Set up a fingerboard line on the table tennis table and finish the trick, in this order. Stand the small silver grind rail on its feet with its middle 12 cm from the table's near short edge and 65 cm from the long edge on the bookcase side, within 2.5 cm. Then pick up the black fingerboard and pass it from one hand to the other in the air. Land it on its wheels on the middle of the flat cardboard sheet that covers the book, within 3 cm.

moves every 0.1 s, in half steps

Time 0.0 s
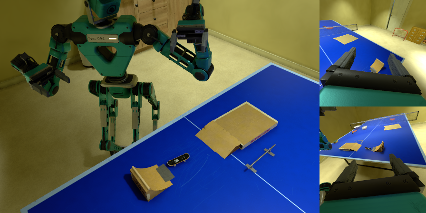C541 R397630430582526450448501415094e344677498 L523590419478521405403507524094e550650480

L500500500500500500495
L509514495501502496500
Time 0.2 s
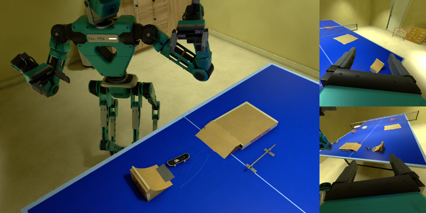C541 R397630430582526450448501415094e344677498 L524590419478521405403508524092e550650480

L526534489503504491486
L542556482506506485500
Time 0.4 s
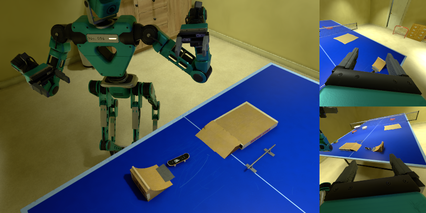C541 R397630430582526450448501415094e344677498 L527595417477523405404511526080e548653481

L555574475506508479491
L564584470506508475500
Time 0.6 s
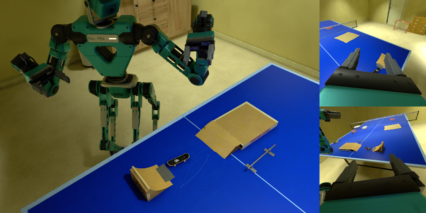C541 R397630430582526450448501415094e344677498 L533604414476527407406519529071e545659483

L566588470508508474493
L566588472508510474500
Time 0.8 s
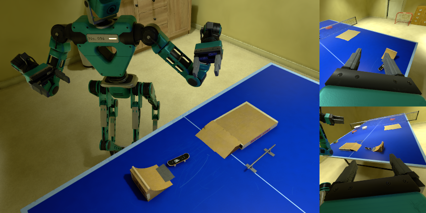C541 R397630430582526450448501415094e344677498 L541613411476533409410527533064e543663486

L566586472506510475493
L566586470506510475500
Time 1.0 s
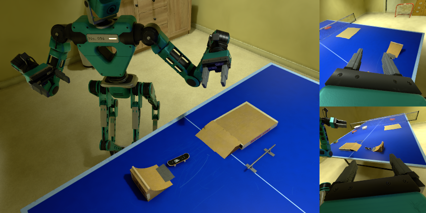C541 R397630430582526450448501415094e344677498 L548623408476537410414534537057e542665489

L564586470508508474494
L566588472508508474500e499504511
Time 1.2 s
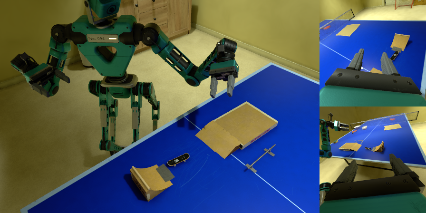C541 R397630430582526450448501415094e344677498 L555633405476542412419541542051e542666491

L566586472506510475495
L566586470506510475500
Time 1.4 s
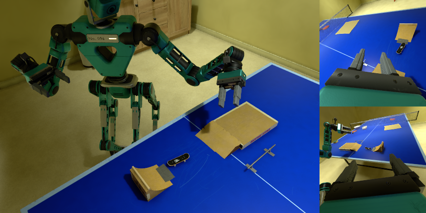C541 R397630430582526450448501415094e344677498 L563642401477546414425547546046e542666492

L566586472508508474496
L566586472508508474500
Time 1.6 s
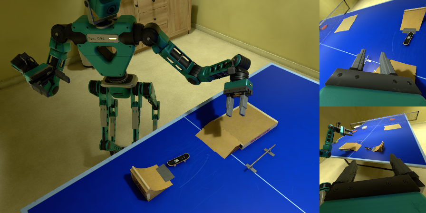C541 R397630430582526449448501415094e344677498 L570652398479551417431552550042e544665493

L568586471506510475496
L568584471506510475500e512480479
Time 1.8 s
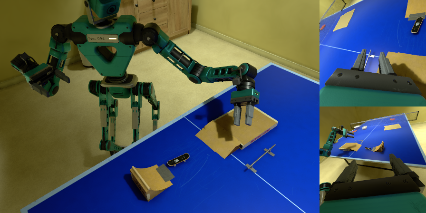C541 R397630430582526449447501415094e344677498 L577662395480555419438557554038e545663492

L566582472506508475500e510478472
L559572474507506477500
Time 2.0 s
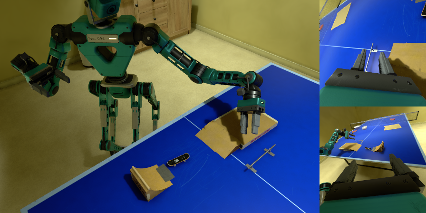C541 R397630430582526449447501415094e344677498 L583669393482558421444560557038e546660489

L552562479506506479500
L539544483503504484500
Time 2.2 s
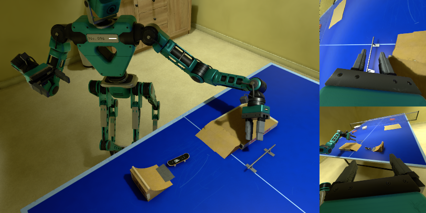C541 R397630430582526449447501415094e344677498 L590677390485562423451563560038e548657486

L524526490501502491497
L513510494501502496500
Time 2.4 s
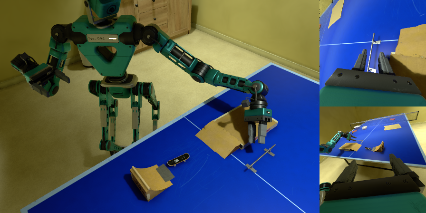C541 R397630430582526449447501415094e344677498 L592679389486562423453564561035e548656484

L505504496501500497500
hold
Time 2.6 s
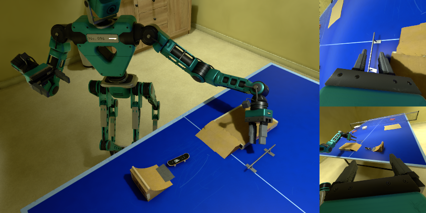C541 R397630430582526450447501415094e344677498 L592680389486563423454564561035e548655483

hold
L513514487503498495500
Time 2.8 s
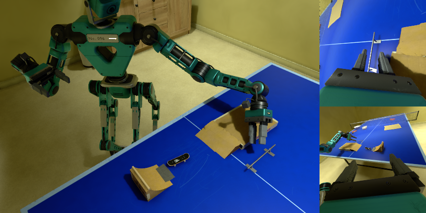C541 R397630430582526449447501415094e344677498 L592680389487563424454564561035e548655483

L523530475506496492488
L522538465506494492500
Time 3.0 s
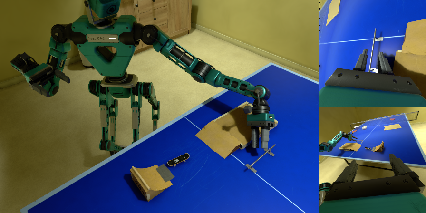C541 R397630430582526449447501415094e344677498 L595684385490565425455564562027e548653480

L515540461503496495490
L508534466501498497500
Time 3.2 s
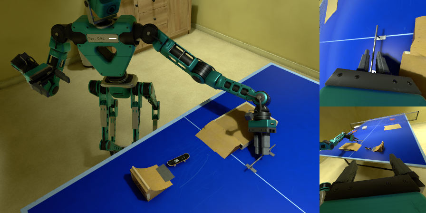C541 R397630430582526449447501415094e344677498 L596688382492566425455564562022e547650474

L503522478
L501510489
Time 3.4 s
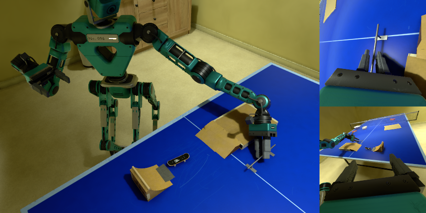C541 R397630430582526449447501415094e344677498 L597690379492566425455564562022e547647470

hold
hold
L500500500500500500478
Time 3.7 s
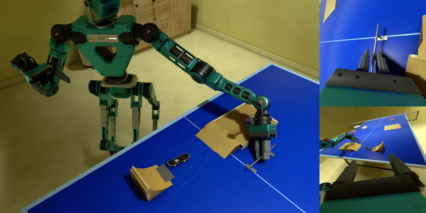C541 R397630430582526449447501415094e344677498 L597691379492566426455564562022e546646469

hold
hold
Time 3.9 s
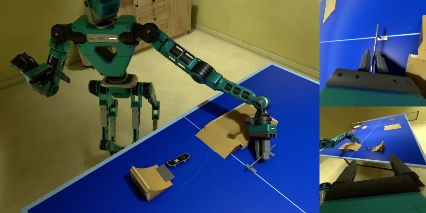C541 R397630430582526450448501415094e344677498 L596691379492566426455564562014e546646469

hold
hold
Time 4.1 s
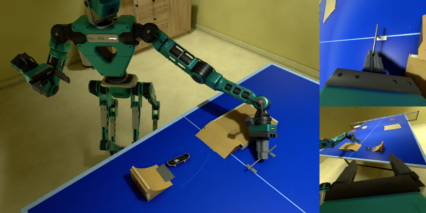C541 R397630430582526450448501415094e344677498 L596691379492566426455564562005e546646469

hold
L500496500
L500482500
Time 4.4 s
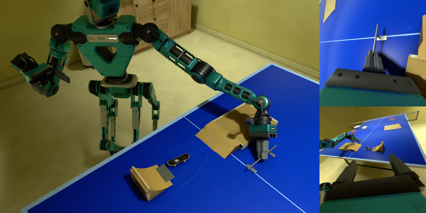C541 R397630430582526450448501415094e344677498 L596690379492566426455564562004e546646469

L501466502
L501452502
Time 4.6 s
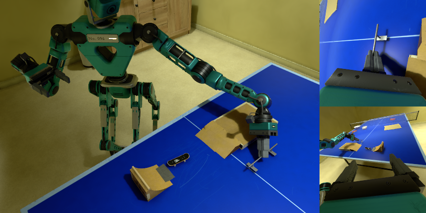C541 R398630430582526450448501415094e344677498 L597688379492566426455564562004e547647470

L500446500
L500454500e504496501
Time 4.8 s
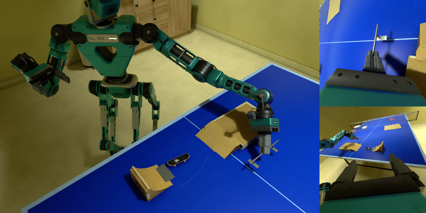C541 R397630430582526450448501415094e344677498 L597681379492566426455564562004e548646472

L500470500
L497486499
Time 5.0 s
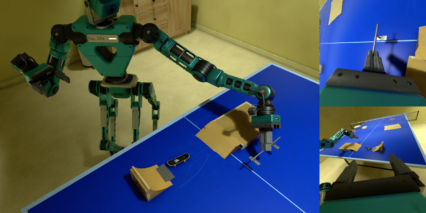C541 R397631430582526450448501415094e344677498 L596678379492566426455564562004e548646472

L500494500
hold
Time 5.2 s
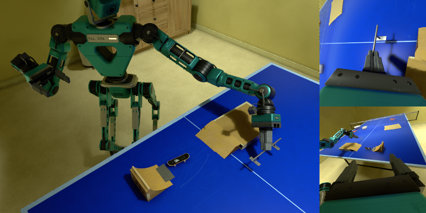C541 R397630430582526450448501415094e344677498 L596677379492566426455564562004e548646472

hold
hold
